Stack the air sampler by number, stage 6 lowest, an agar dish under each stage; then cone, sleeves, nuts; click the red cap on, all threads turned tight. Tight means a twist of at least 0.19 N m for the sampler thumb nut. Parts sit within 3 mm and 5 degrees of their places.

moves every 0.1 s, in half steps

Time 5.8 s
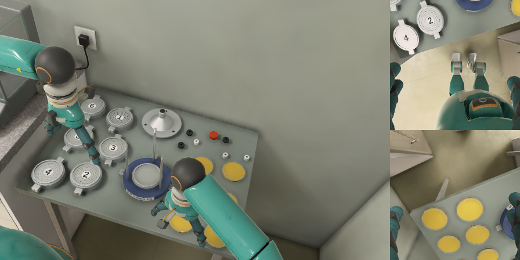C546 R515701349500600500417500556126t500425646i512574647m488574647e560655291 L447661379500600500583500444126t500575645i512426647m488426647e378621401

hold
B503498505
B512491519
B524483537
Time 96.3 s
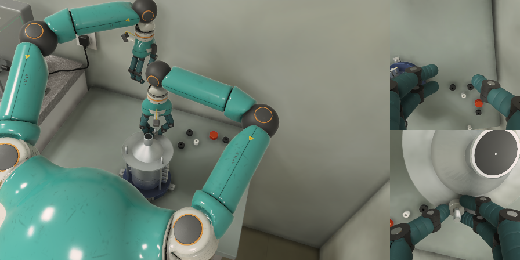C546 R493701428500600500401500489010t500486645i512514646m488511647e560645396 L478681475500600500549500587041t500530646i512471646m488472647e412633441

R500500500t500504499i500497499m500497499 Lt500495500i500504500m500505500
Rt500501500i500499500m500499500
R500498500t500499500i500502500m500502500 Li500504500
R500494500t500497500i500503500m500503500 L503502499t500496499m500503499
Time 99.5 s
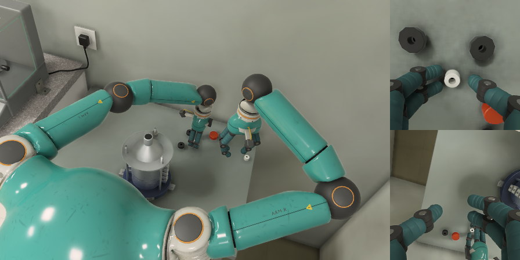C546 R552683402500600500401500489030t500476646i512523647m488523647e596645345 L531744460500600501535499594031t500525645i512477646m488477647e463671432

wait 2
Lt500495500i500504500m500505500
hold
Lt500495500i500504500m500505500
Lt500495500i500504500m500505500
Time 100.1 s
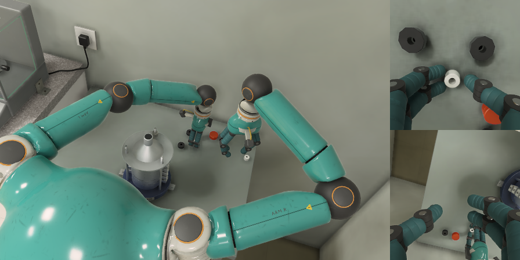C546 R552683402500600500401500489030t500476646i512523647m488523647e596645345 L531744460500600501535499594021t500519645i512481646m488482647e463671432

Lt500495500i500504500m500505500
Lt500495500i500504500m500505500
Lt500495500i500504500m500505500
Lt500495500i500504500m500505500
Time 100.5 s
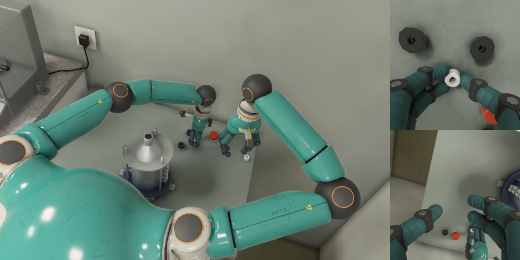C546 R552683402500600500401500489030t500476646i512523647m488523647e596645345 L531744460500600501535499594011t500514646i512485646m488487647e463671432

Lt500501500i500504500m500501500
Lt500497498i500502499m500503498
Lt500493497i500503498m500505497
Lt500490496i500504498m500506497
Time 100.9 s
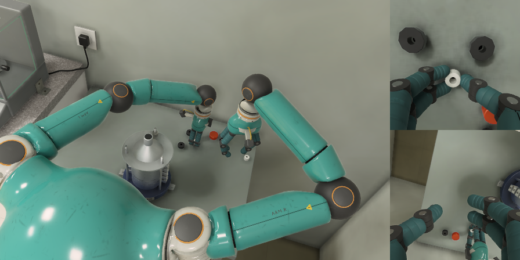C546 R552683402500600500401500489030t500476646i512523647m488523647e596645345 L531744460500600501535499594009t500513645i512486646m488488646e463671432

R502502501 L501492498i500505498
R505506504 L501478498m500506498
R508514510 L498454499i500506498
R511522518e501502503 L496428498
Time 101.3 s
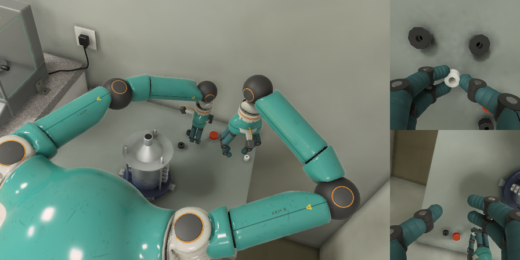C546 R554685403500600500401500489030t500476646i512523647m488523647e596646345 L531737460500600501536499593009t500512645i512486646m488488646e463668433

R516530527 L495406498
R521538536502498501500 L493396492
R526546540 L487392490500498500500
R527548543 L482390486500496500500
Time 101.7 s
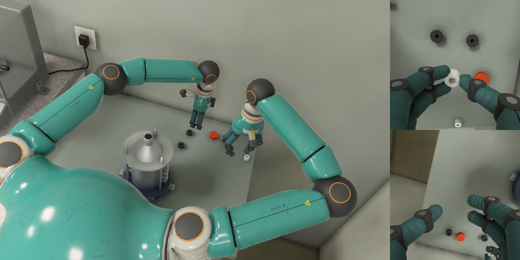C546 R558693411499600500401499488030t500476646i512523647m488523647e597648347 L529714458500600501534499594009t500512645i512486646m488488646e459655433

R527550543 L477394479e475430497
R528550541501498498500 L468400473499496502500e467430496
R528548541 L458404466499494502500
R527548543 L449412457497492501500
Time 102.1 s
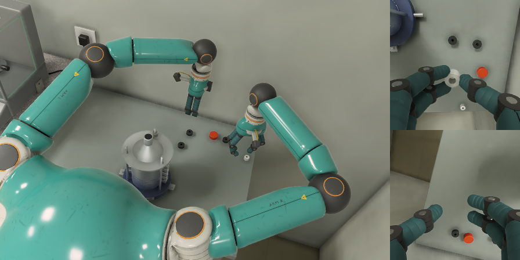C546 R564704420500600500401500487030t500476646i512523647m488523647e597653352 L522693452500600501531499595009t500512645i512486646m488488646e451640433

R526550545e496514523 L440426449498492499500
R529550544 L430442440500490500500
R527546543 L422460434499490502500
R527546543500498500500 L419474431497488501500
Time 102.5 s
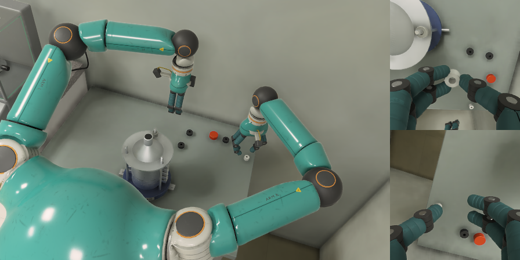C546 R570715429500600500401500487030t500476646i512523647m488523647e596657358 L507681439500600501524499597009t500512645i512486646m488488646e434628434

R527550543 L417490430497488501500e415464499
R529550544 L414498428500488500500
R528548541 L415502427500488500500
R526548540 L415506427497488501500
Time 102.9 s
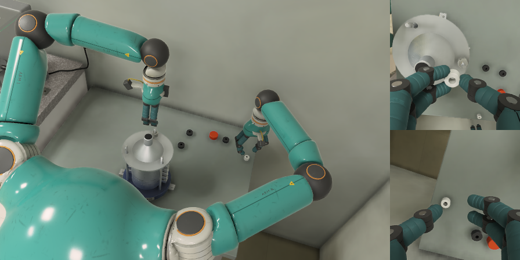C546 R576725438500600499401499487030t500476646i512523647m488523647e594662365 L488681423501600501515498599009t500512645i512486646m488488646e416621433

R523542537 L419508431497488501500
R519536531503498499500 L424512435497490501500e439502499
R516524523 L441516447499492502500e456510504
R509516515 L462520468499494502500
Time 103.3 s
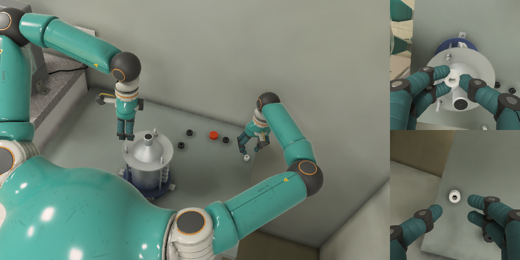C546 R580732444500600500401500486030t500476646i512523647m488523647e591666370 L474683410501600501508499600009t500512645i512486646m488488646e403621432

R506508507 L483516484
L494508495
R500500500
hold
R500500500
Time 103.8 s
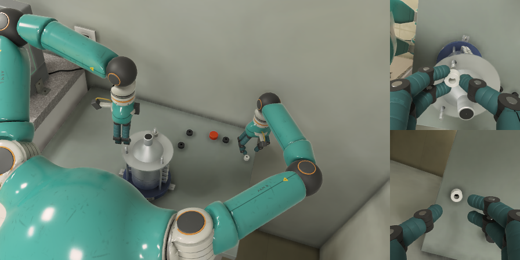C546 R580733445500600501401500486030t500476646i512523647m488523647e591667371 L473685409500600501507499600009t500512645i512486646m488488646e402621432

R500502500 L502506501
R500506500 L504516502
R500512500 L504526502
R500520500 L502532501
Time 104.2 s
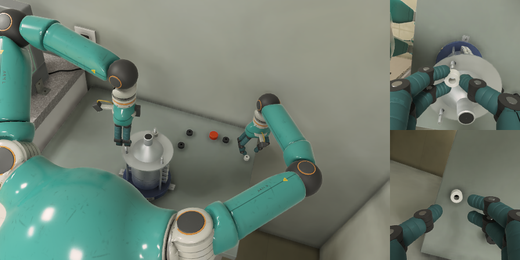C546 R580734445500600501401500486030t500476646i512523647m488523647e591668371 L473688409500600500507500600009t500512645i512486646m488488646e403622433

R500528500497502501500 L500534500
R500534500 L500530500
R500534500 L502528501
R500528500 L500532500
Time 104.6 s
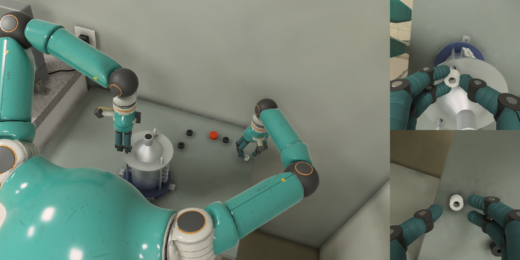C546 R580741445499600499401499486030t500476646i512523647m488523647e591671372 L473695409500600501507499600009t500512645i512486646m488488646e404625435

R498522499 L500532500
R498514499 L500528500
R500508500 L500520500
hold
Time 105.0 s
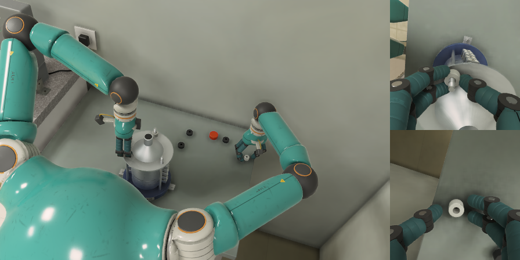C546 R580744445499600500401499486030t500476646i512523647m488523647e591673372 L473701409500600500507500600009t500512645i512486646m488488646e405627437

hold
hold
Rt500505500i500495500m500494499 Lt500496499i500503499m500503499
Lt500501500i500501500m500501500
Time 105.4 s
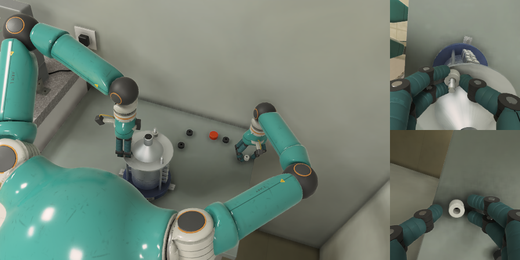C546 R580744445499600500401499486029t500477646i512523647m488522647e591673372 L473701409500600500507500600009t500513645i512486646m488488646e405627437

Rt500505500i500495500m500494500 Lt500501500i500498500m500498500
Rt500505500i500495500m500495500 Lt500502500i500497500m500497500
Rt500505500i500495500m500495500 Lt500503500i500496500m500496500
Rt500505500i500495500m500495500 Lt500509500i500491500m500491500
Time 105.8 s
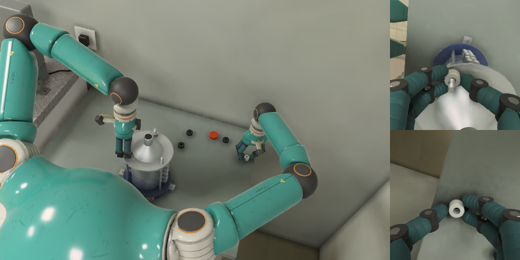C546 R580744445499600499401499486015t500483646i512516647m488515647e591673372 L473701409500600501507499600014t500515645i512483646m488485646e405627437

Rt500505500i500495500m500495500 Li500493500m500491500
Rt500501500i500495500m500496500 Lt500506500i500496500
Rt500503499i500498499m500498499 Lt500503500m500497500
Rt500507497i500497498m500496498
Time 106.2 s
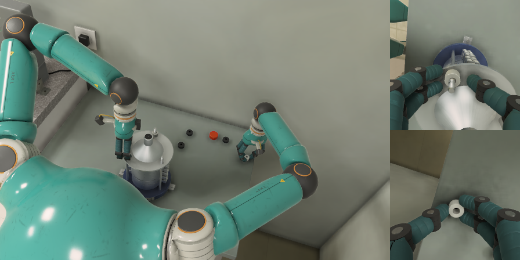C546 R580744445499600500401499486011t500485646i512513647m488513647e591673372 L473701409500600501507499600030t500523645i512477646m488477646e405627437

Rt500510495i500495497m500495497
Rt500509496m500494497
R500494500i500494498m500493497 L500494500
R500482500 L500482500
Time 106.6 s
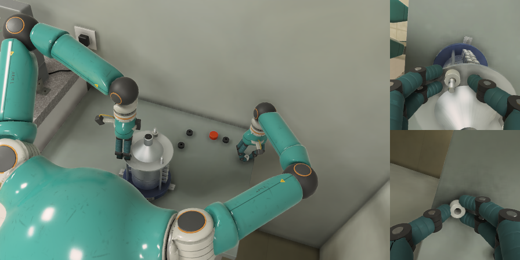C546 R580744445499600499401499486008t500487645i512513646m488513646e591672372 L473700409500600501507499600030t500524645i512477646m488477646e405627437

R491464496e502476495 L501460503e488482488
R475446487500498500500 L505434504e487474481
R456438476500494500500 L514416513500498500500e494472480
R439442466500492500500 L528412526e509476484
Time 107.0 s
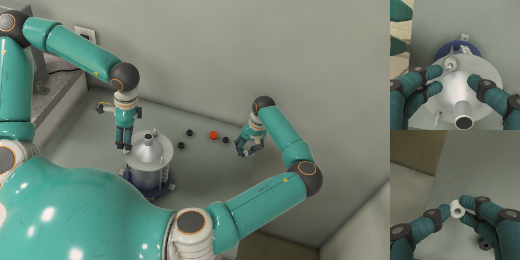C546 R575734442500600500401500484008t500487645i512513646m488513646e592667370 L475688411500600500507499600030t500524645i512477646m488477646e403622433

R428446461500492500500 L544428544500496500500
R424448459500492500500 L561454560500494500500
R424448459499492502500 L569482571500494500500
R424448459499490502500 L575500573500494500500
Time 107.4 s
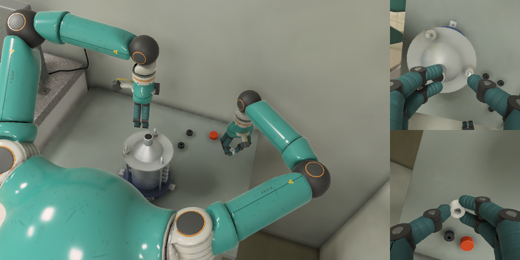C546 R559722433500600500402500478008t500487645i512513646m488513646e593661366 L486677423500600500503500600030t500524645i512477646m488477646e412621433

R424448459500490500500 L573516572500494500500
R424446459500492500500 L571528571503494499500
R423446457497492501500 L567540570503494499500
R422446458497490501500e485468515 L563552564501494498500e563532506
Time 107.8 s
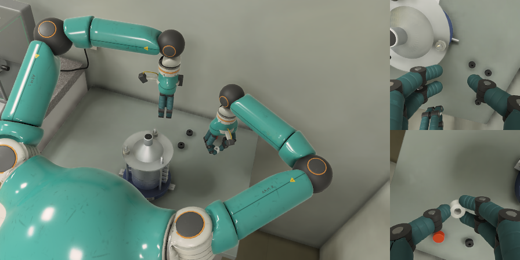C546 R543710424500600500404500472008t500487645i512513646m488513646e591655367 L501682438500600500499500600030t500524645i512477646m488477646e427628436

R422448458499490502500e482468516 L557566559501494498500
R422448458500492500500e478466521 L550578551503494499500
R422450458500492500500e473468525 L541588540
R422448458499490502500e469462525 L534592533501498498500
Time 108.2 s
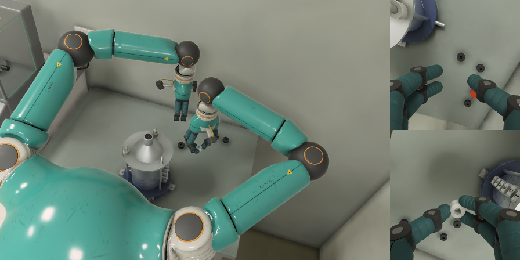C546 R526699415500600501406500466008t500487645i512513646m488513646e586648371 L512698449500600500495500600030t500524645i512477646m488477646e438637438

R422452458497490501500e467466529 L524602524
R422450458500492500500 L519598517501498498500
R422458458500492500500 L512600512
R428462461499492502500 L507592508
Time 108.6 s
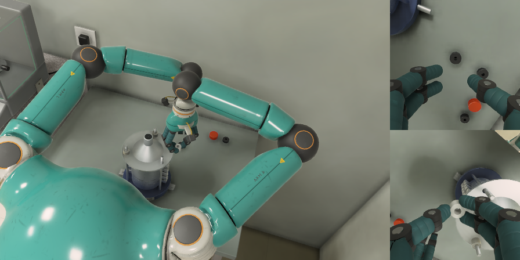C546 R509689406500600500409500460008t500487645i512513646m488513646e578640378 L516720453500600500494500600030t500524645i512477646m488477646e444649440

R442474467499492502500 L505574504
R462490478 L502552501
R479500488 L500528500
L500510500
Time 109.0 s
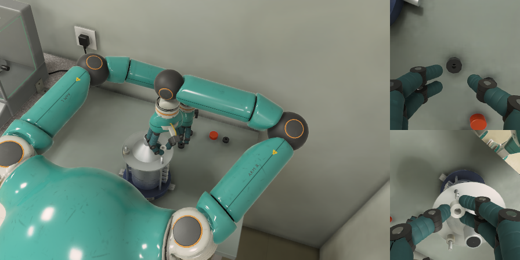C546 R500686401500600500410500456008t500487645i512513646m488513646e572637382 L517732454500600500494500600030t500524645i512477646m488477646e445655442

hold
hold
R501510503498498499500 L500504500t500504500i500496500m500496500
R501522503 L500508500
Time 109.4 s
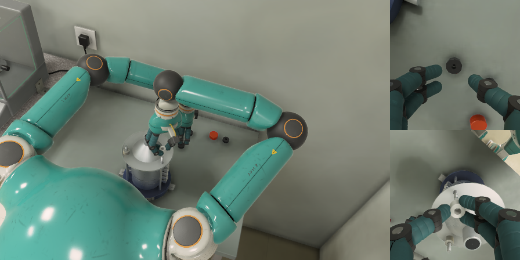C546 R500687401500600499410500456008t500487645i512513646m488513646e572637382 L517732454500600500494500600034t500526645i512475646m488475647e445655442

R501532503 L497516501502504501500
R501534503e505512502 L497524501
R500532500e505512502 L498532499500504500500
R500530500e503510503 L500534500500504500500
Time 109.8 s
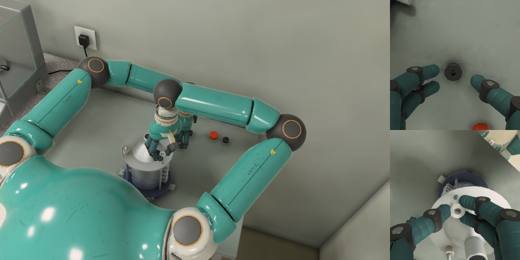C546 R500694401500600499410500456008t500487645i512513646m488513646e573640383 L516738454500600501497499600038t500528645i512473646m488473647e445658442

R500530500 L500528500500504500500
R500532500 L500524500
R500530500 L500518500
R500524500 L500512500
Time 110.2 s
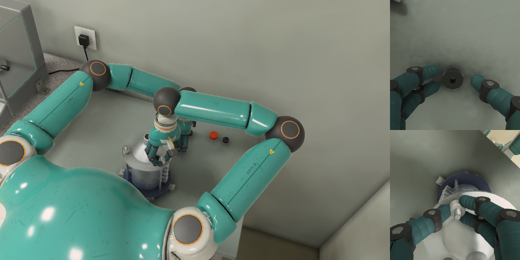C546 R500700401500600499410499456008t500487645i512513646m488513646e573643385 L516743454500600501498499600038t500528645i512473646m488473647e446661442

R500514500
hold
hold
Rt500503499i500497499m500496499 L500500500t500492500i500508500m500508500
Rt500501500i500499500m500500501 Lt500488500i500511500m500512500
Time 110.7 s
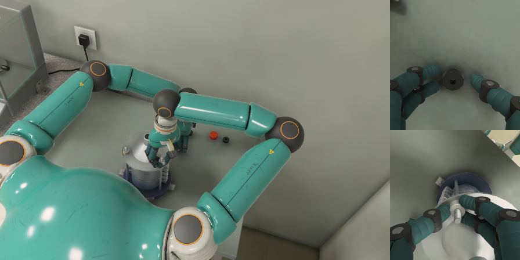C546 R500701401500600499410499456009t500487645i512513646m488512646e573644385 L516743454500600501498499600035t500527646i512474646m488474647e446661442

Rt500499500i500502500m500502500 Lt500488500i500511500m500512500
Rt500498500i500503500m500503500 Lt500498500i500501500m500502500
R500502500t500497500i500504500m500504500 Lt500495498i500502499m500504498
Rt500492500i500509500m500509500 Lt500490495i500506497m500508496
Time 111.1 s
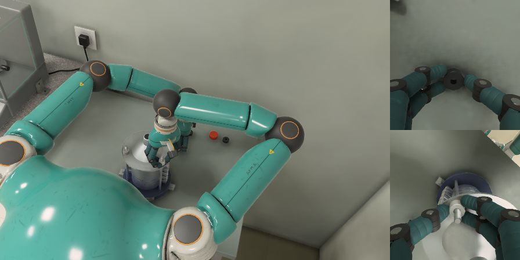C546 R500702401500600499410499456013t500484645i512515646m488514646e573644385 L516743454500600501498499600021t500519646i512482646m488481647e446661442

Rt500491500m500511500 Lt500488495i500508497m500510496
Rt500491500m500512501
Rt500493500m500510501 Lt500491497
Rt500498500 Lt500493498i500505499m500508498
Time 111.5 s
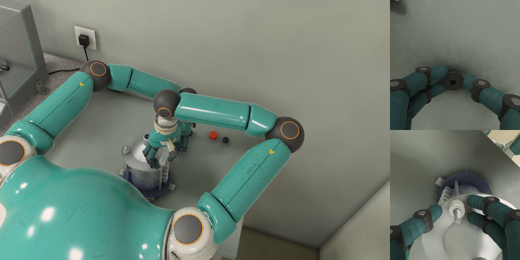C546 R500702401500600499410500456031t500474645i512523646m488523646e573644385 L516743454500600501498499600018t500517645i512483645m488482646e446661442

R499496502t500501500 L500494500
R499490502m500505501 L500482500
R500474500m500503501 L497460497500496500500
R503458499m500497500 L492438490500490500500
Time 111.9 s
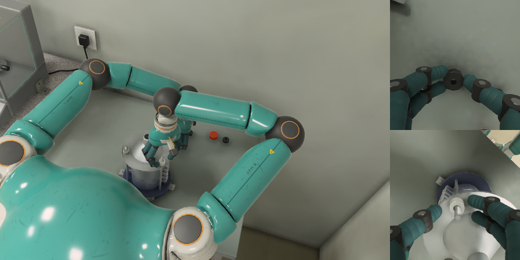C546 R500699401500600499410499456033t500475645i512523646m488529647e573643384 L516739454500600501497499600018t500518645i512483646m488482646e445659442

R512444503m500495500 L484422482500480500500
R527434508 L474416475500472500500
R544440513e521480463 L469416471500466500500
R562456517 L470418469500464500500
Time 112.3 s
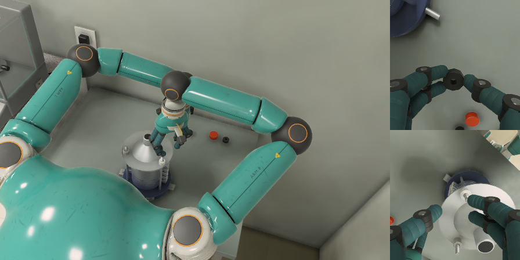C546 R506686403500600499410500456031t500475645i512523646m488524647e576638379 L511722449500600501478499597018t500518645i512483646m488482646e438646442

R575474518500498500500 L470418469500464500500t500491496m500508497
R581488521 L470418469497466501500t500492497i500504499m500507498e466438483
R581498521 L470422469497466501500t500491496i500505498m500508497e467442481
R581500521 L470424469499464502500t500493498i500505499
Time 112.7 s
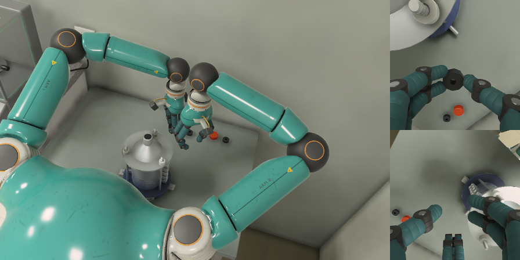C546 R522683407499600499411499455031t500475645i512523646m488524647e585641369 L505704442500600501453499588018t500517645i512483646m488482646e431634438

R581500521 L470426469500464500500
R581500521 L469428471500466500500
R581500521 L467432470500466500500
R581500521e518506464 L470438469499464502500
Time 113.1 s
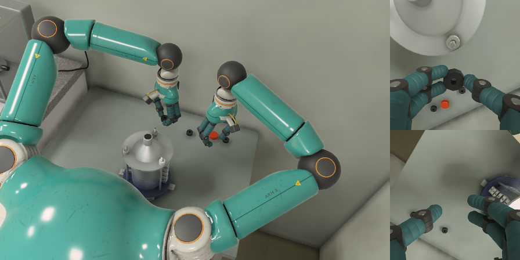C546 R540683412499600499411499455031t500475645i512523646m488524647e591645361 L498689435501600502432499573018t500518645i512484646m488482646e423624434

R574500520 L472450470497466501500t500492497i500504498m500507498
R564500518 L473468472498470499500
R547502512 L479492479500476500500
R531500509 L487512490500486500500
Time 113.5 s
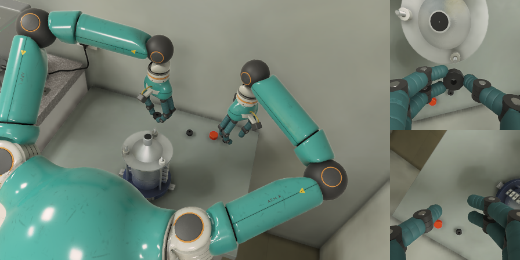C546 R554683416500600500411499455031t500475645i512523646m488524647e593647356 L493681430501600501417500556018t500518645i512484646m488482646e418618430

R517500506 L495518496
L500512500
L500504500499500502500
L500500500
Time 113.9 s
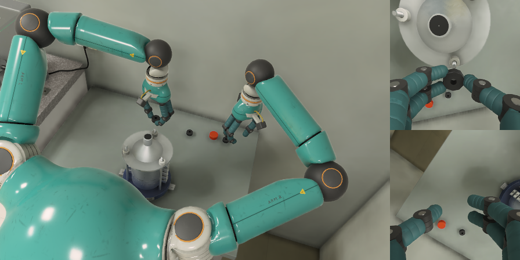C546 R556683416500600500411500455031t500475645i512523646m488524647e594647356 L492684429500600501416500554018t500518645i512484646m488482646e417619431

hold
L500506500
L500516500
L501528503
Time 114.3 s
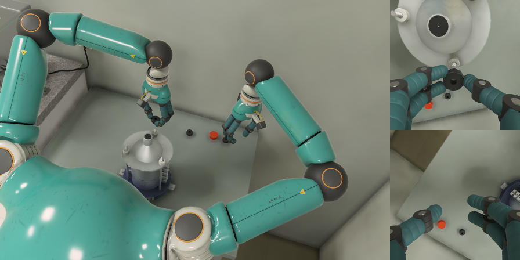C546 R556683416500600500411500455031t500475645i512523646m488524647e594647356 L492685429500600501416500554018t500518645i512484646m488482646e418619431

L501536503
L500538500
L500532500
L500526500
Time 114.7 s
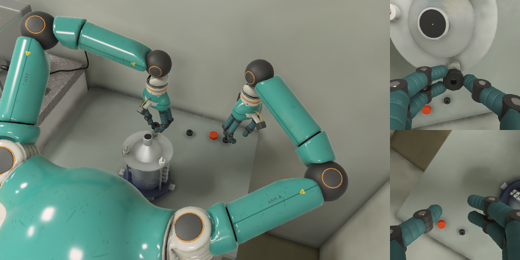C546 R556683416500600500411500455031t500475645i512523646m488524647e594647356 L492693429500600501416500554018t500518645i512484646m488482646e419622433

L500524500
L500518500
L500510500
Lt500491497
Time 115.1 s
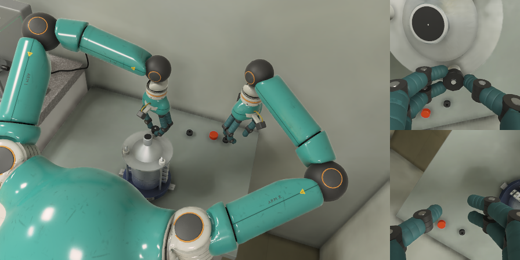C546 R556683416500600500411500455031t500475645i512523646m488524647e593647356 L492696429500600501416500554018t500518645i512484645m488482646e419623434

Lt500490496i500505498m500508497
Lt500489496i500506498m500510497
L501502503500514500500t500488496i500507498
L501502503498540499500
L501504503496570500500e501520513
